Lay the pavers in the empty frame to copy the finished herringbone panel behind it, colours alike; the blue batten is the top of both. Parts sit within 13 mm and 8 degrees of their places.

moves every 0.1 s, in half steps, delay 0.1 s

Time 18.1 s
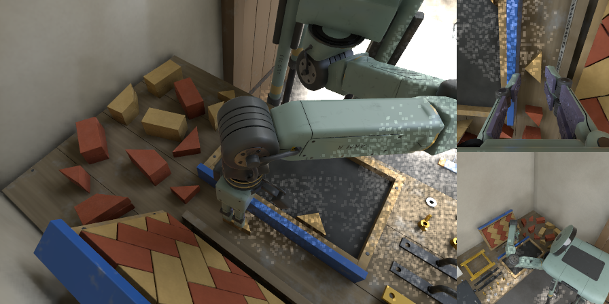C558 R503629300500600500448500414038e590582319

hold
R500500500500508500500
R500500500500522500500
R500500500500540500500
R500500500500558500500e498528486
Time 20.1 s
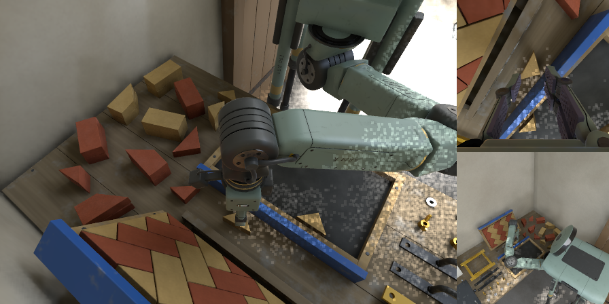C558 R502629300500600500522500597038e588592314

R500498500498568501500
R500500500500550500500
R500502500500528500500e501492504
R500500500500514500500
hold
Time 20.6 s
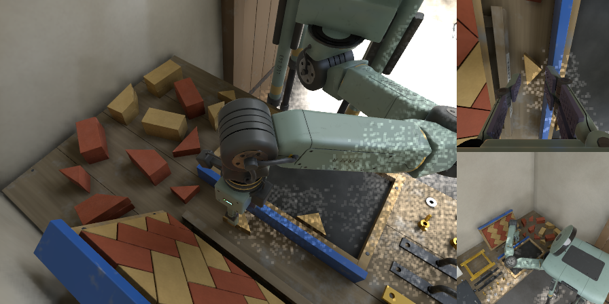C558 R502629300500600500559500581038e588592314

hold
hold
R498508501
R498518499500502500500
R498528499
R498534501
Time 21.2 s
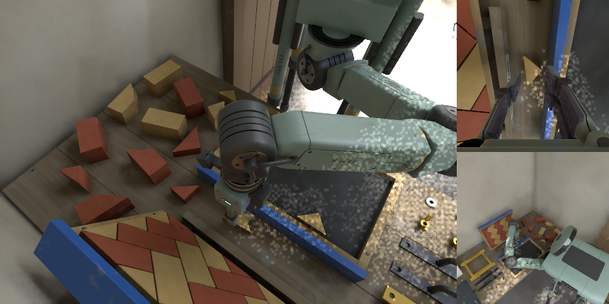C558 R502631300500600500559500580038e588594314

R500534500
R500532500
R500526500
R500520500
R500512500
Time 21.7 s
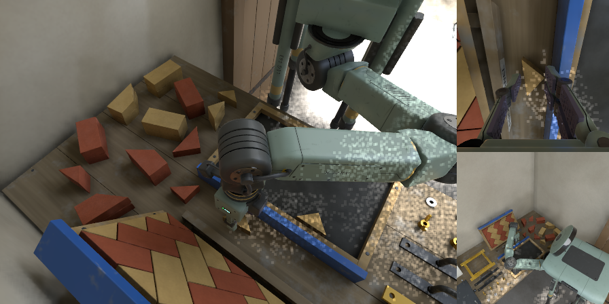C558 R502639300500600500559500580038e589598313

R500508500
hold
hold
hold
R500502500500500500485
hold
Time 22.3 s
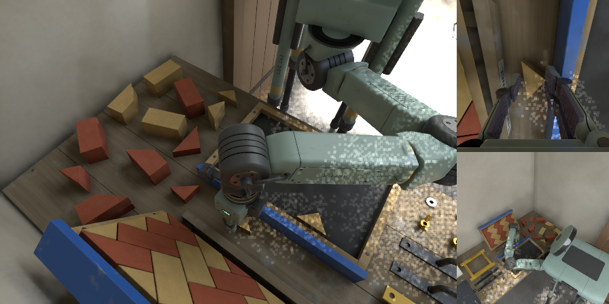C558 R502641300500600500559500580038e589598313

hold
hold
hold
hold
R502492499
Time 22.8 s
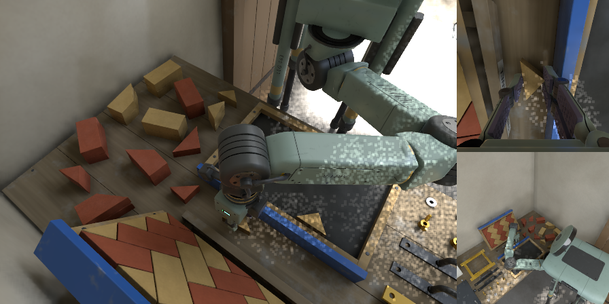C558 R502641300500600500559500580032e589598313

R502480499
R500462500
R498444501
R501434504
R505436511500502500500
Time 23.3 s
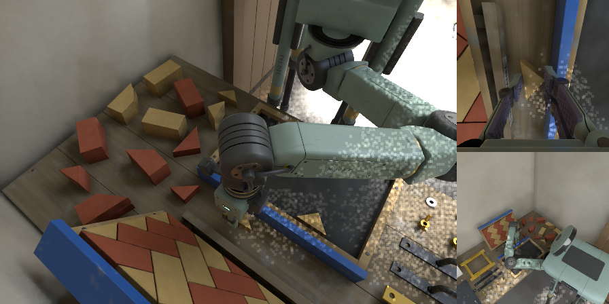C558 R502634300500600500559500580032e588595313

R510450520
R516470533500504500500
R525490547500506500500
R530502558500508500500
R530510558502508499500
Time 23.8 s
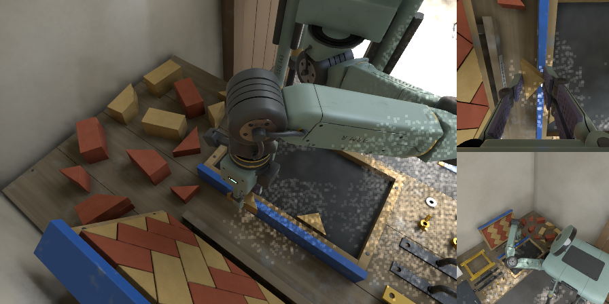C558 R506623308500600499562501578032e593590317

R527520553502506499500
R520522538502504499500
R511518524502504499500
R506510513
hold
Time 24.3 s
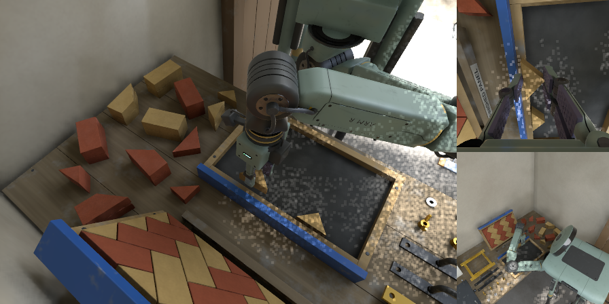C558 R512627319500600500566500575032e599592318

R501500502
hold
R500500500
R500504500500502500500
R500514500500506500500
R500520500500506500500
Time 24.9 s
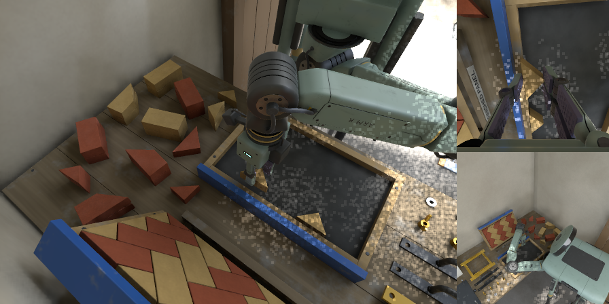C558 R512628320500600500567500574032e599593318

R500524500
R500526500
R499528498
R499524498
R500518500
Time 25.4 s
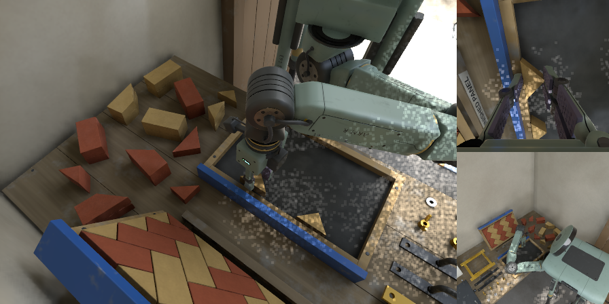C558 R512635319500600501569499573032e600597317

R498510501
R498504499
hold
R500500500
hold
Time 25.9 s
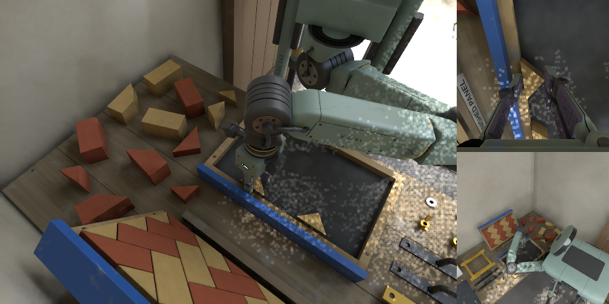C558 R512637319500600501569500573032e600598317

hold
R500500500500500500510
R500500500500500500507
hold
hold
R500498500
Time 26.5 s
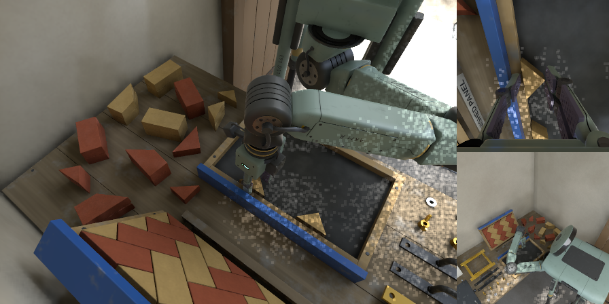C558 R512637319500600501569500573039e600598317

R500488500
R500476500
R498460501498502501500
R492450500500506500500
R471458502500516500500
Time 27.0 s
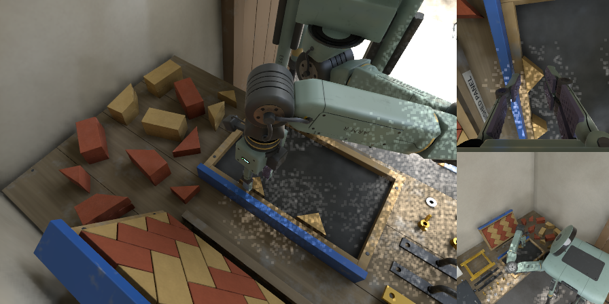C558 R511631319500600500569500572039e599595317

R447474506500530500500
R420488506500546500500
R399498504500558500500
R381502501500568500500e386480483
R373502495498572501500e381476493
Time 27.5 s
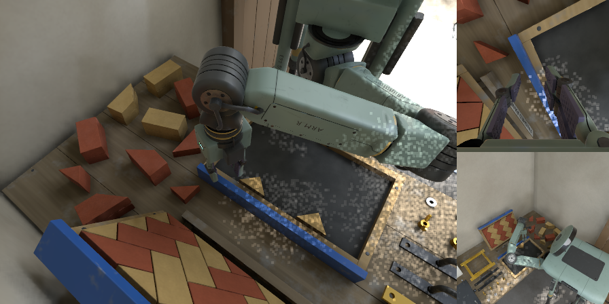C558 R488626320501600501594499533039e574591311

R371500489499574502500e375494494
R371502483499574502500
R373502476499574502500
R372502470499576502500
R374502463499574502500
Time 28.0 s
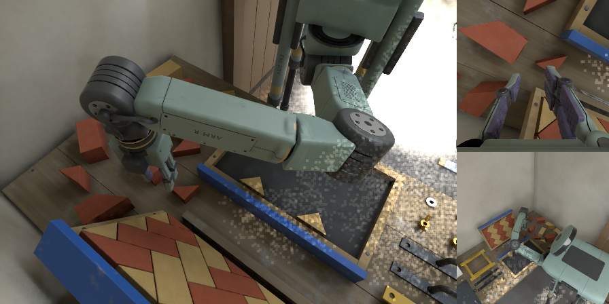C558 R453626315501600501594499465039e539592313

R381502461499570502500
R394502461497564503500
R412502464497554503500
R442500474497536503500
R465500481499522502500
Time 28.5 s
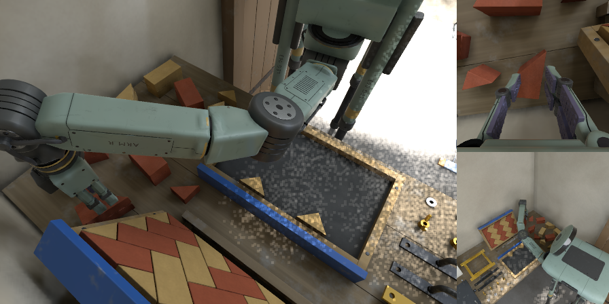C558 R428626307501600501563500423039e511594325

R484500488499510502500
hold
hold
R502500499498500501500
hold
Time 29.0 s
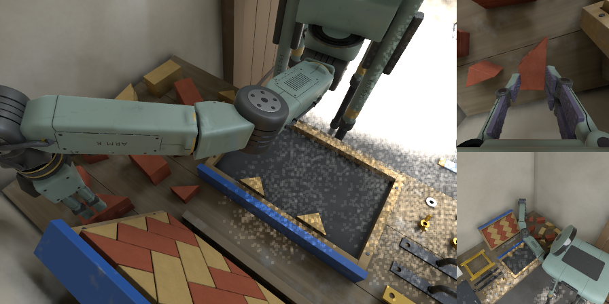C558 R426626305500600500560500420039e509594327

hold
R498502499500500500526
R498506499
R498512501
R498516501500498500500
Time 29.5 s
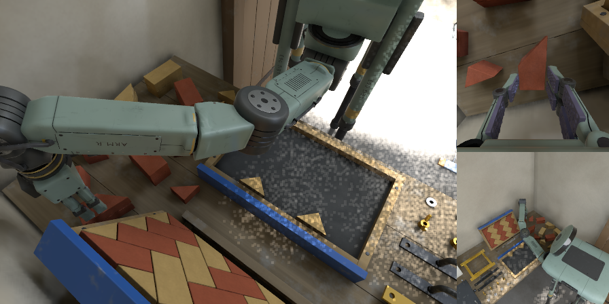C558 R426627305500600500559500420052e509594327

R498524501
R498528501
R498526501
R500516500
R500508500
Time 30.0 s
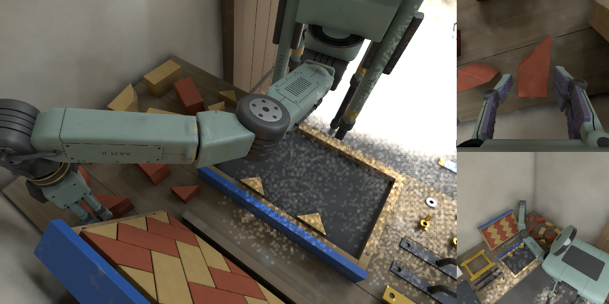C558 R426633305500600500560500420065e510597325

hold
hold
hold
R500500500500500500477
hold
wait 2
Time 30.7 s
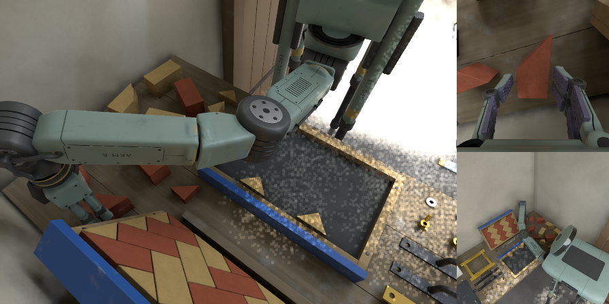C558 R426634305500600500560500420057e510598325

hold
hold
R500494500
R500484500
R502466501
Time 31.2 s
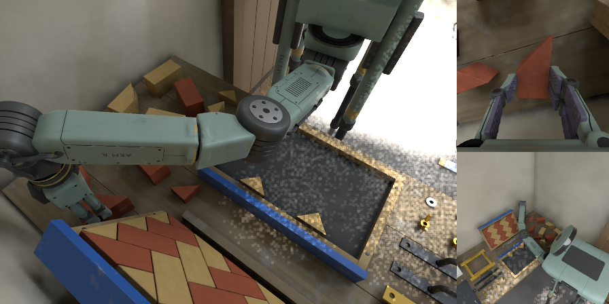C558 R426633305500600500560500420050e510597325

R505450503500498500500
R513450509500486500500
R526464517500470500500
R548480527500452500500
R568490538500432500500
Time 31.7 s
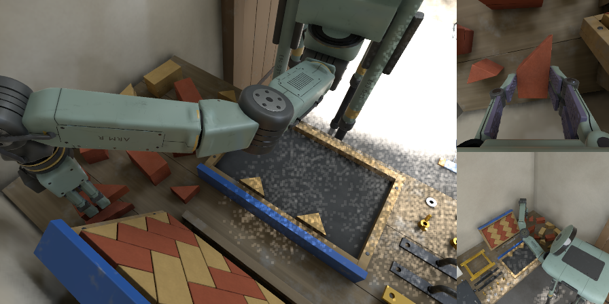C558 R429624307500600500569500427050e512592326

R585496545502416499500
R596498546504406499500
R601498542504402499500
R602498540503402497500
R603496537503402497500
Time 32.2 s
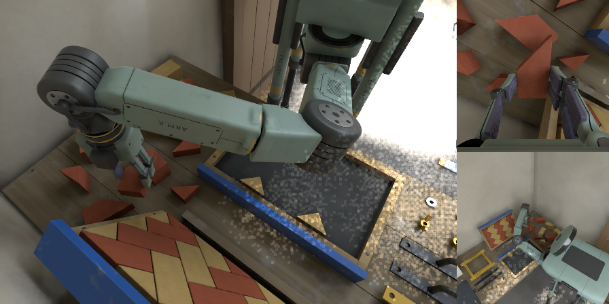C558 R454623319499600499600501505050e543588313

R604498531501404498500
R606498526502402499500
R607498522502402499500
R608500519504402499500e609486515
R607502513504404499500e605500516
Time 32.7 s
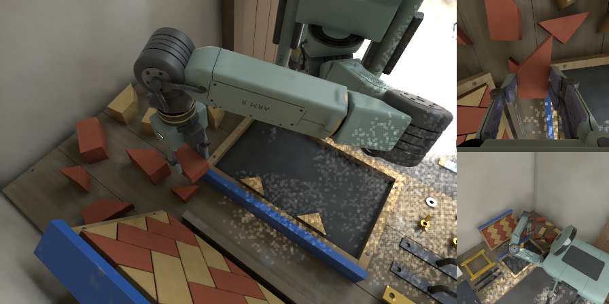C558 R482623327499600499558501581050e572582315

R601510509502408499500e604494527
R585518505501422498500e590494529
R564520503501442498500e562516512
R540516500502464499500e538526501
R523508499502480499500e521516500
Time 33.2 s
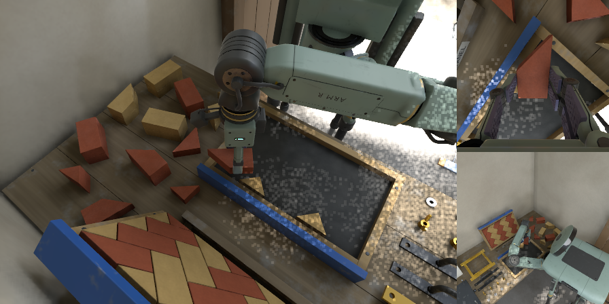C558 R504627329500600500493500600050e593584319

hold
hold
hold
R498504501
R496506501
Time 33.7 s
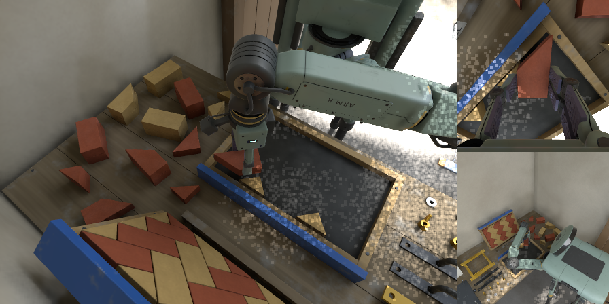C558 R506627329500600501487500599050e594585319

R496508501
R498510501
R500516500
R500520500
R500520500
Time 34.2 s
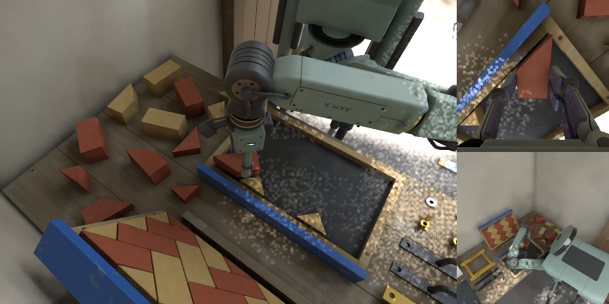C558 R505631329500600500487500599050e594586319

R500516500
R499510498
R497508497
R498506499
hold
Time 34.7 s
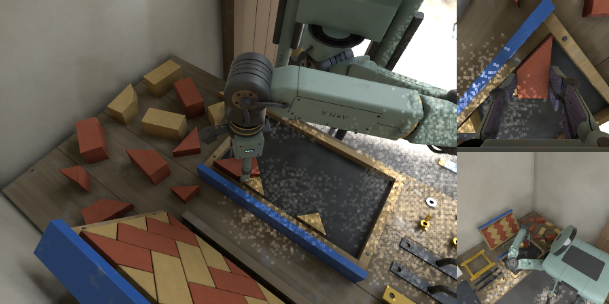C558 R505635328500600500487500599050e594588318

R500500500
hold
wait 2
R500500500500500500514
hold
hold
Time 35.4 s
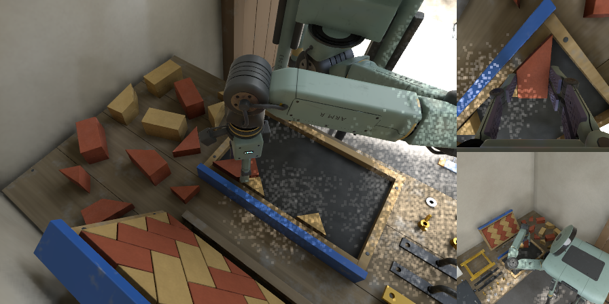C558 R505636328500600500487500599053e594588318

hold
hold
hold
R501494502
R501484502
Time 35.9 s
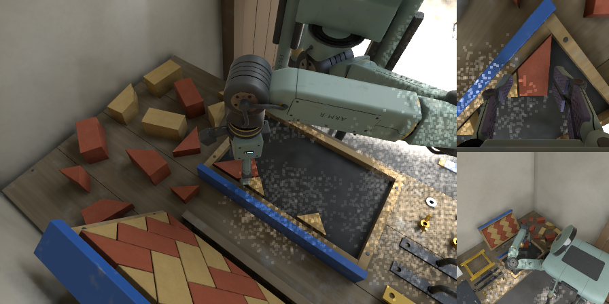C558 R505635329500600501487499599064e594588318

R500472500
R496460499500502500500
R485460498498514501500
R468474499500530500500
R445488498500550500500
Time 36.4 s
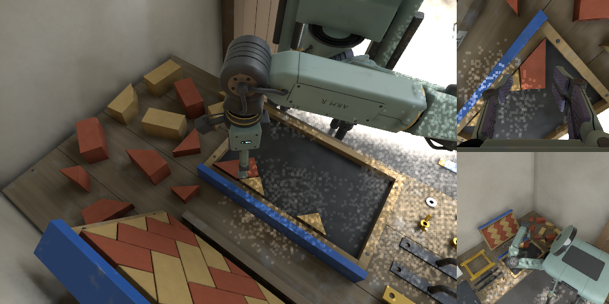C558 R502626329500600500498500600064e589585317

R424496496500568500500
R406500493500584500500
R398502489498592501500
R397502486499594502500
R394500482499598502500e397506498
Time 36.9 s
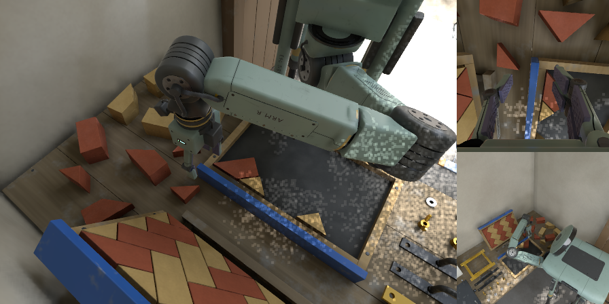C558 R477626326500600501568499573064e562591310

R396500475499596502500e404496508
R399500470499596502500e403506511
R400502466499598502500
R398502462499600502500
R402502459499594502500e410492534
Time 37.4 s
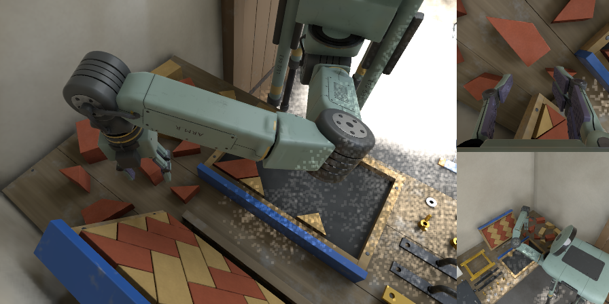C558 R449626318501600501600499490064e534594314

R404502454497594503500e412488542
R413502454497588503500
R424510456499578502500
R445514465499560502500
R468512476497536503500
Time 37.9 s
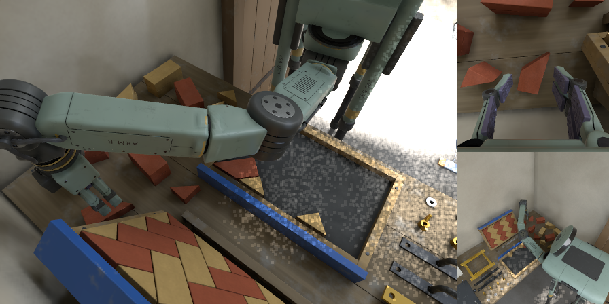C558 R428628308501600501567500425064e512594325

R481506485497520503500
hold
hold
hold
hold
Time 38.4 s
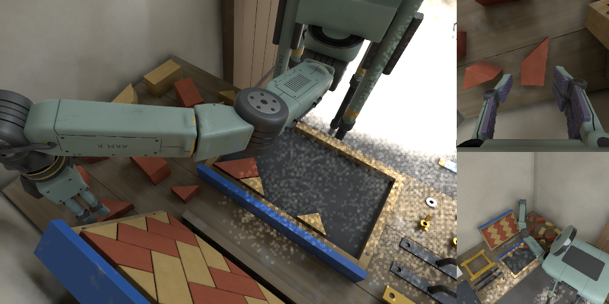C558 R426629306500600500560500420064e509595327

R499510498500504500500
R500522500500506500500
R500534500500506500500
R500540500500504500500
R500538500
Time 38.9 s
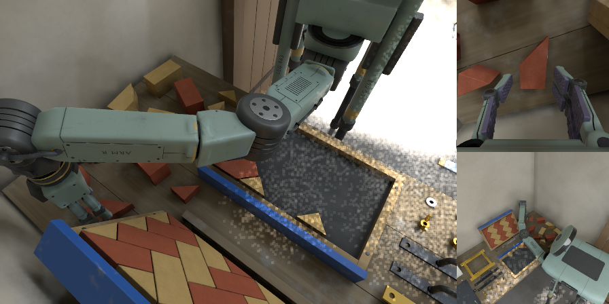C558 R426635306500600500556500417064e511598325

R500530500
R502522499
R500516500
hold
hold
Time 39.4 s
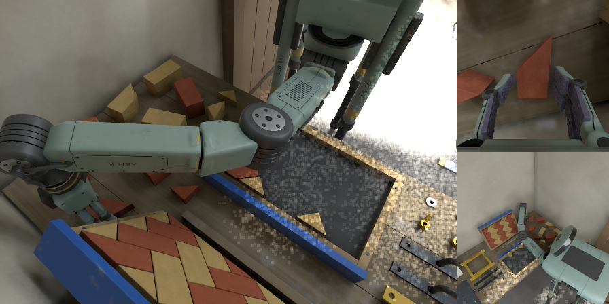C558 R426641306500600500556500417064e512601323

hold
R500500500500502500477
hold
hold
hold
hold
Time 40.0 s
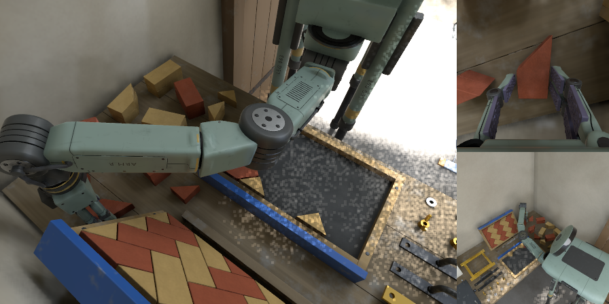C558 R426641306500600500556500417050e512601323

hold
R500492500
R500482500
R502462501500498500500
R505442503500496500500
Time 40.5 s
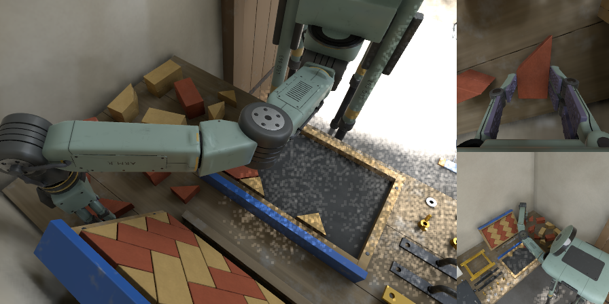C558 R426639306500600500556500417050e512600323

R515430508500488500500
R534434517500474500500
R560450525500456500500
R583470533502440499500
R603488537502426499500
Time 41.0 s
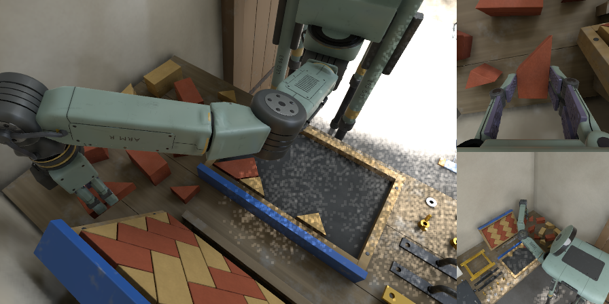C558 R435623310500600499575500434050e523591320

R619496539502416499500
R623498533504414499500
R625498526503414497500
R627498520503412497500
R627498511502412499500
